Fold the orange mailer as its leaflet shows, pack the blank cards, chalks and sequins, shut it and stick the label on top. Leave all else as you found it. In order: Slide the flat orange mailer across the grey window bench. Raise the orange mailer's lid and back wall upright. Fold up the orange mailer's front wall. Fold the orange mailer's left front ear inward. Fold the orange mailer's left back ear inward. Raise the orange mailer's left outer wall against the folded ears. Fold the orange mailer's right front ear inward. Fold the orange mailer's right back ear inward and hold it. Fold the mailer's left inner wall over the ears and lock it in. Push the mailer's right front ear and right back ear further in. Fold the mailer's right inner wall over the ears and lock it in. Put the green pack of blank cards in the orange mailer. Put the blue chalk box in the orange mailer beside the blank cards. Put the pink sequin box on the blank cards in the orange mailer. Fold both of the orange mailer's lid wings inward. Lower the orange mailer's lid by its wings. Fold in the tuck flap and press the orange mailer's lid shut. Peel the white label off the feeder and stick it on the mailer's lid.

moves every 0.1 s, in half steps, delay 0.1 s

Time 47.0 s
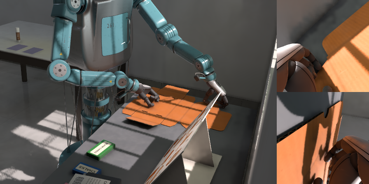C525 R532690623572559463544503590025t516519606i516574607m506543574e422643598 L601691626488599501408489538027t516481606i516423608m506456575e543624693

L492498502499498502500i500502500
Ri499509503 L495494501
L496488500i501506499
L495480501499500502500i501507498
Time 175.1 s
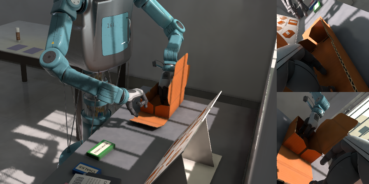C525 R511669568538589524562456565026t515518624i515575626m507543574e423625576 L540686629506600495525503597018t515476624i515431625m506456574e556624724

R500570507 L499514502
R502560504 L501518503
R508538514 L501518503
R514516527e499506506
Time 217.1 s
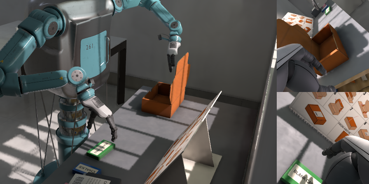C525 R476670523500600501585500447096t515488623i521601626m504606626e383624518 L551663675507599489514509598017t515476624i515431625m506456574e509585748

hold
hold
hold
L500500500
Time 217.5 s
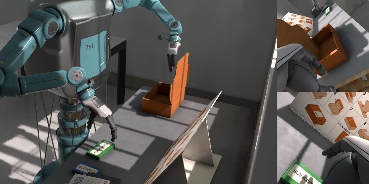C525 R475670523500600501585500447096t515488623i521601626m504606626e383624518 L551663675507599489514510599017t515476624i515431625m506456574e509585748

hold
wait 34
R499528497500498500500t500507502i500501500m500499500
R500554496t500510502i500495500m500493500
R500562496498498499500t500509501i500491499m500489499
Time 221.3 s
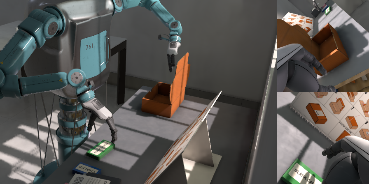C525 R475675523500600501585501447094t515493624i521600626m504604626e383626520 L551663675507599489514510599017t515476624i515431625m506456574e509585748

R499556497498498499500t500505500i500491499m500489499
R500552500t500504500i500497500m500496500
R500546500t500504500i500499500m500496500
R500528500t500505500i500496500m500498500
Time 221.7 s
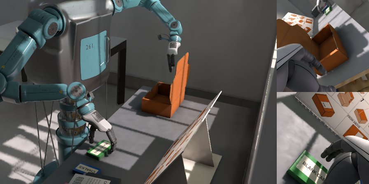C525 R476686522500600500586500448078t515500624i521592625m504594625e382631524 L551663675507599489514510599017t515476624i515431625m506456574e509585748

Rt500501500i500499500m500498500
Rt500501500m500499500
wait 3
Rt500502500i500498500m500497500
Rt500505500i500495500m500495500
Rm500495500
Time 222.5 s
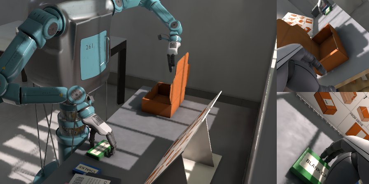C525 R476687522500600500585500448072t515503624i521590625m504590625e382631524 L551663675507599489514509599017t515476624i515431625m506456574e509585748

Rt500505500i500495500m500495500
Rt500504500i500495500m500495500
Rt500504500i500495500m500495500
Rt500504500i500495500m500495500
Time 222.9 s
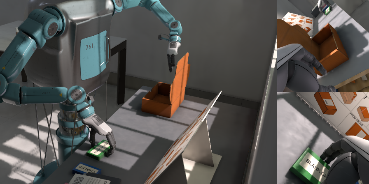C525 R476687522500600500585500448061t515508624i521584625m504584625e382631524 L551663675507599489514510599017t515476624i515431625m506456574e509585748

Rt500504500i500495500m500495500
Rt500504500i500495500m500495500
Rt500503500i500498500m500499500
Rt500511499i500495499m500498499
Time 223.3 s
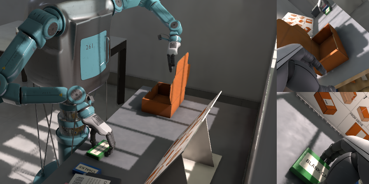C525 R476687522500600500585500448053t515512624i521579625m504579625e382631524 L551663675507599489514510598017t515476624i515431625m506456574e509585748

Rt501519498i500490499m500496499
Rt501521497i500488498m500494499
Rt501521497i500486498m500492499
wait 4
R500496500
R500474500
